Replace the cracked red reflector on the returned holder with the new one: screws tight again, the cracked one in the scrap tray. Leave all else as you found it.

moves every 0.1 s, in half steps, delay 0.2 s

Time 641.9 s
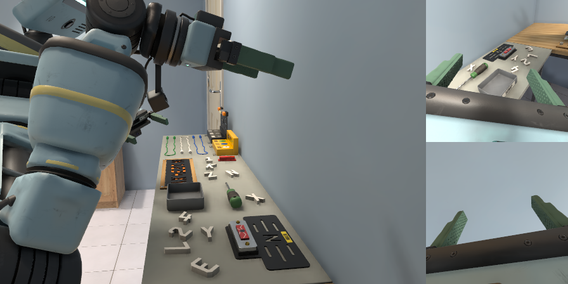C513 R517509377593530521477503597110e449555323 L450553500572513432432534435110e358602533

hold
B504502494
B513508480
B524515462
B534521448
B539524442
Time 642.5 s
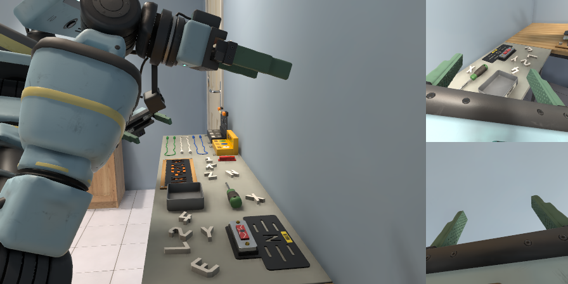C513 R516509373594530518481502598110e447555324 L454553500569513429430534438110e362602535

B538523443
B532519452
B522513467
B509505485
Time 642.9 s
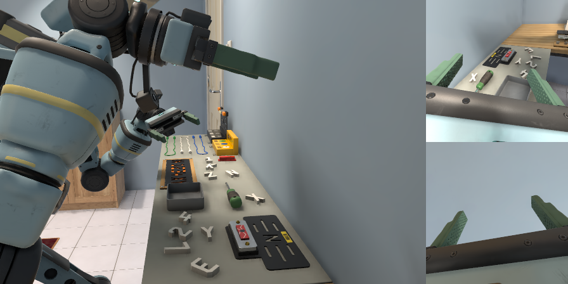C513 R513509367595530501498503600110e436555328 L474553502556513418420534451110e388602551

hold
hold
hold
hold
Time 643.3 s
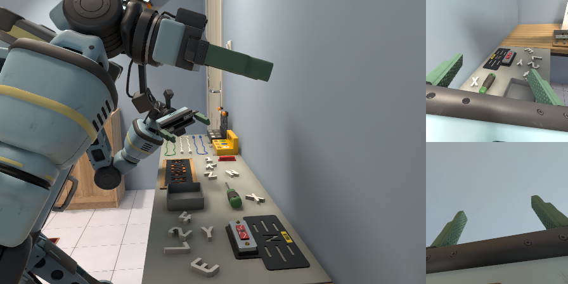C513 R512509364595530497502502600110e433555330 L479553501552513416418534454110e399602556

hold
hold
hold
hold
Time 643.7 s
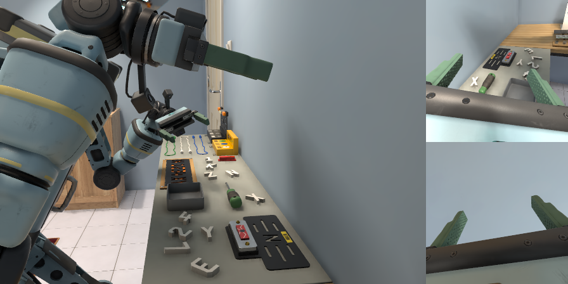C513 R512509364595530497502503600110e433555330 L479553501552513416418534454110e398602555

hold
Le495490529
Le490478559
Le490470569
Le492466568
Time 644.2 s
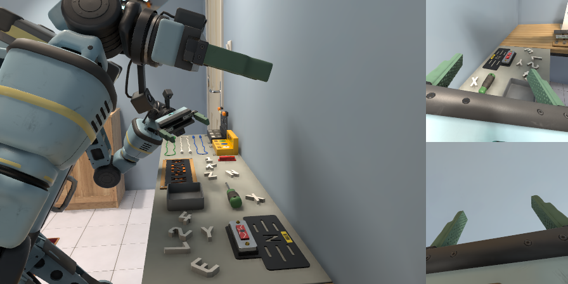C513 R512509364595530497502502600110e433555330 L479553501552513416418534454110e398601558

Le494462568
Le496458566
Le497456562
Le500452557
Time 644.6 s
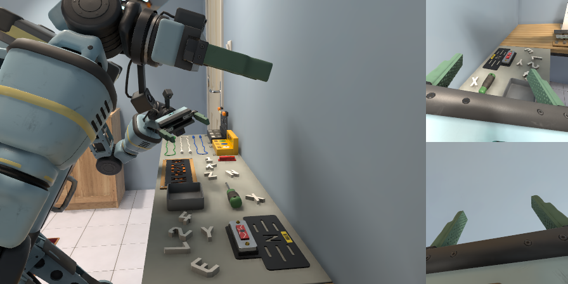C513 R512509364595530497502503600110e433555330 L479553501552513416418534454110e396594573

Le502450555
L502500500e503458542
Le502478520
L500500500
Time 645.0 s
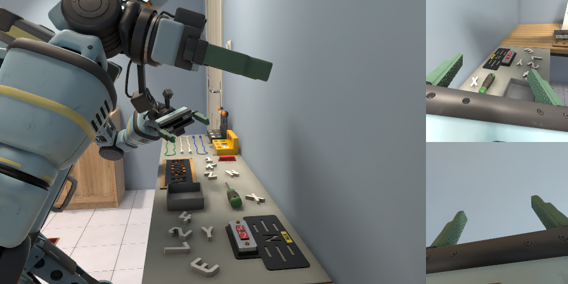C513 R512509364595530497502503600110e433555330 L479553501552513416418534454110e396583586

hold
hold
L511508494507502507496
L522518486513504514487
L536528475520508523500
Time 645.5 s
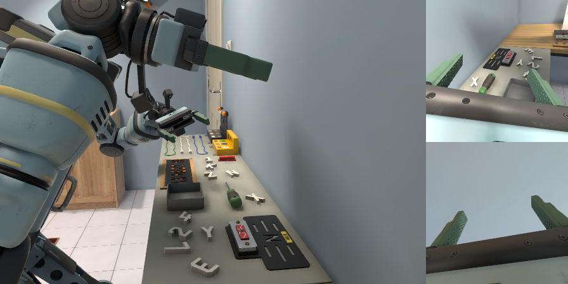C513 R512509364595530497502503600110e433555330 L479553501552513416418534454110e396580589

L545536470528510530490
L553542466534512532500
L557546465539512536489
L557546465543512535500
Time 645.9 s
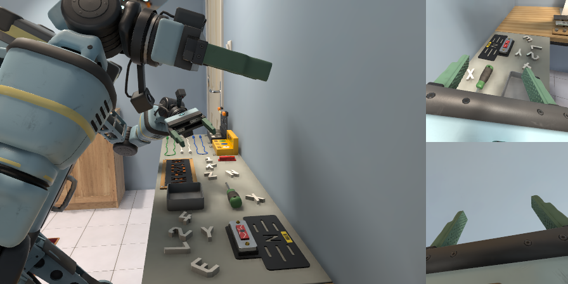C513 R512509364595530497502503600110e433555330 L486559496544533416411526463087e413579586

L553544466542512531493
L548540471539510527500
L542534476534510522496
L533524482527508515500
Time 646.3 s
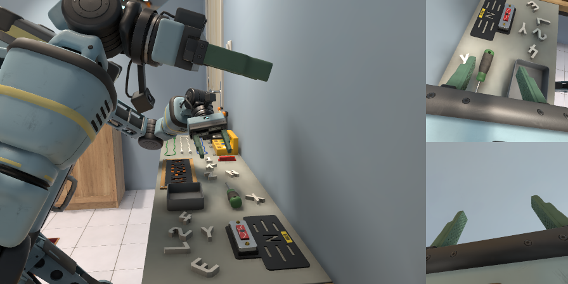C513 R512509364595530497502503600110e433555330 L499570489524566428403510477069e439570576

L522516488518504511500
L509508496509502504500
L502502500
hold
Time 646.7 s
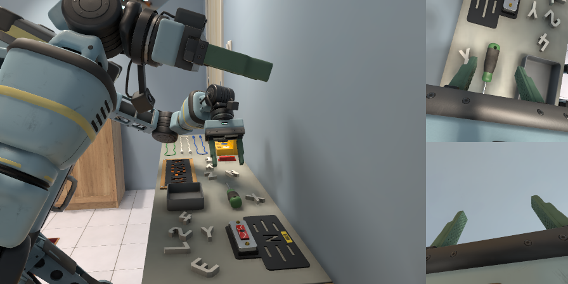C513 R512509364595530497502503600110e433555330 L507576485510581443401500484065e453561566

L500500500500498500500
hold
L500500500
L500502502500500500496
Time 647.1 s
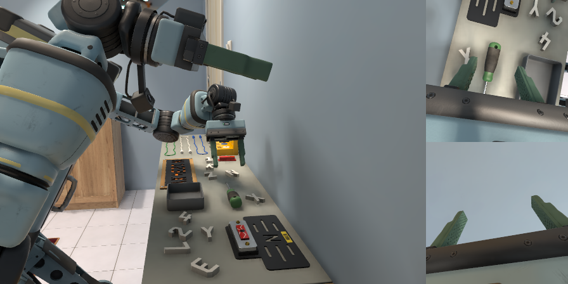C513 R512509364595530497502503600110e433555330 L507576485509582444401500484065e453561565

L503516504496502499500
L505532505494504499491
L508548509492504499500
L508558511489504498500
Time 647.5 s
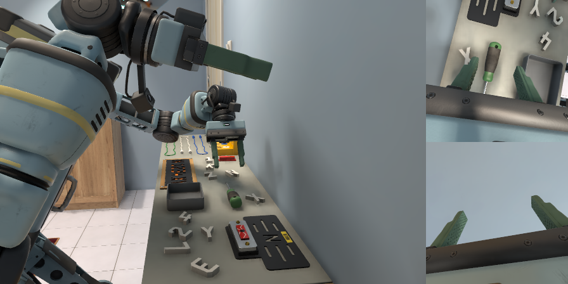C513 R512509364595530497502502600110e433555330 L507578485509581443401500484061e453562566

L506558509490502500500
L503548506494502499500
L502540502
L502532500
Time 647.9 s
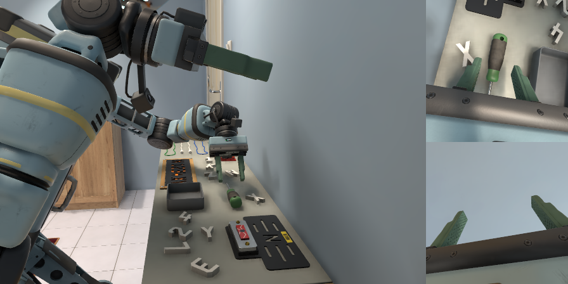C513 R512509364595530497502502600110e433555330 L509589487508577437401500487052e447568567

L500518500
hold
hold
hold
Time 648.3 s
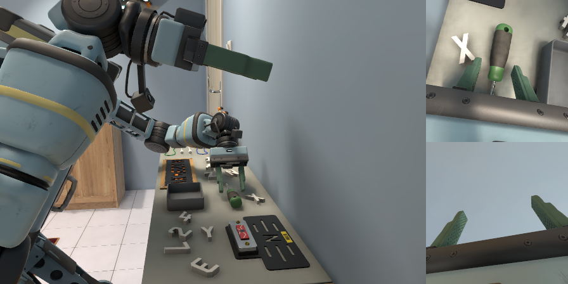C513 R512509364595530497502502600110e433555330 L509596487508577436401500488052e445571567

L500502500
L500506500
L500510500
L500510500
L500510500
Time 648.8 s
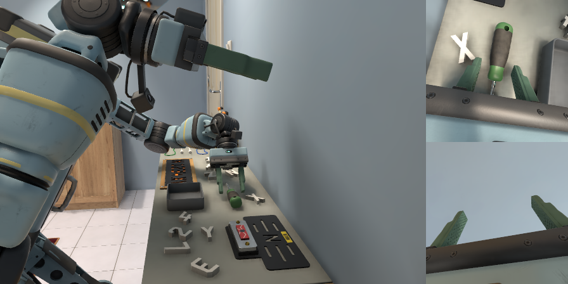C513 R512509364595530497502503600110e433555330 L509597488508577437401500487052e445571567

L500510500
L500510500
L500510500
L500512500
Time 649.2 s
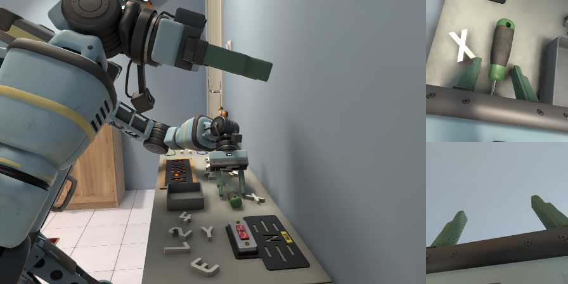C513 R512509364595530497502503600110e433555330 L509599488508577437401501487052e445572566

L500512500
L500500500500500500497
hold
hold
